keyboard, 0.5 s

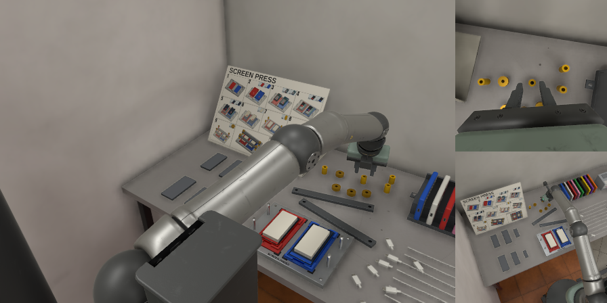R 392 700 929, 15 92 37, 92 0 -39, 34. Camera 757, -3 55 84, 100 5 0

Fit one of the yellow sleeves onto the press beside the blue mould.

> d2 f5 w2
